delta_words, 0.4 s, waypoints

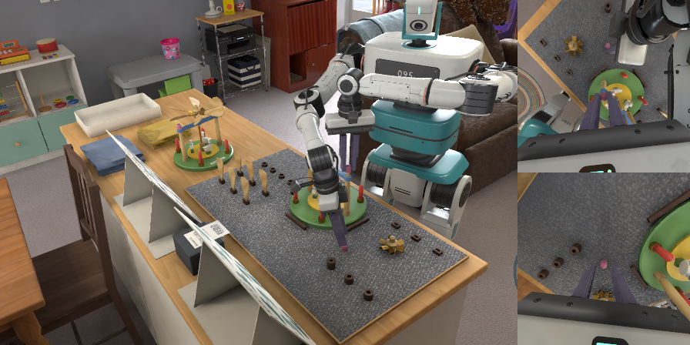R 177 826 981, 24 97 -5, 20 0 98, 38. L 213 681 1123, 0 100 0, -100 0 -6, 17. Base. Camera 889, -4 52 85, 100 7 0

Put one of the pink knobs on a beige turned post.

R right 1 down 6 near 1 tipaway 0 L down 2 tipaway 0 close 17 B500500500
